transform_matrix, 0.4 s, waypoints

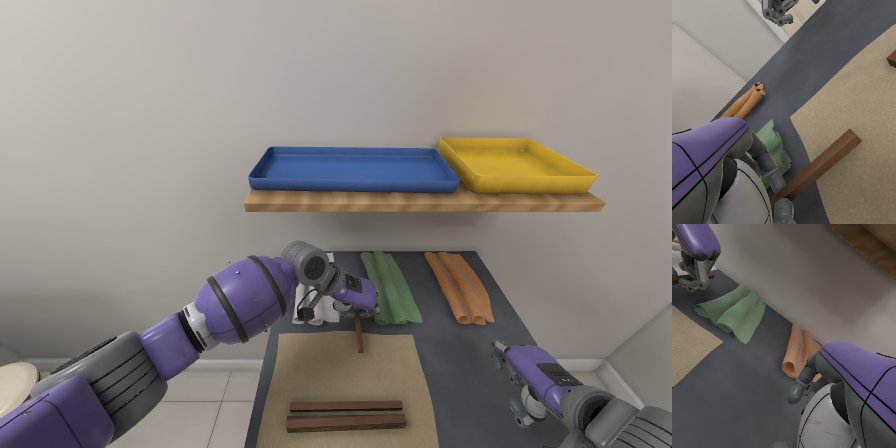R 382 -285 58, 18 0 -98, 98 1 18, 25, tips 16 19 106, 17 74 108, 6 43 74, -10 40 66. L 543 -48 22, 18 0 -98, -4 100 -1, 1, tips 18 -35 106, 19 -56 108, 6 -44 67, -10 -41 60. Base. Head 0 36. Camera 183 0 541, 81 0 -58, 0 -100 0
right matrix: -0.005 0.984 0.176 0.382 1.000 0.005 -0.001 -0.285 -0.002 0.176 -0.984 0.058; gripper: 0.025; thumb: 0.016 0.019 0.106; index: 0.017 0.074 0.108; middle: 0.006 0.043 0.074; ring: -0.010 0.040 0.066
left matrix: -0.983 -0.041 0.178 0.543 -0.042 0.999 -0.001 -0.048 -0.177 -0.008 -0.984 0.022; gripper: 0.001; thumb: 0.018 -0.035 0.106; index: 0.019 -0.056 0.108; middle: 0.006 -0.044 0.067; ring: -0.010 -0.041 0.060
base: 0.000 0.000 0.000
head: 0.002 0.622

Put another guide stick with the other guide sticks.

right matrix: -0.005 0.984 0.175 0.381 1.000 0.005 -0.002 -0.285 -0.003 0.175 -0.985 0.058; ring: -0.010 0.041 0.065
left matrix: -0.976 -0.136 0.172 0.484 -0.135 0.991 0.016 -0.048 -0.173 -0.008 -0.985 0.035; gripper: 0.000; thumb: 0.019 -0.039 0.105; index: 0.019 -0.052 0.105; middle: 0.006 -0.045 0.063; ring: -0.010 -0.042 0.057
head: 0.004 0.622
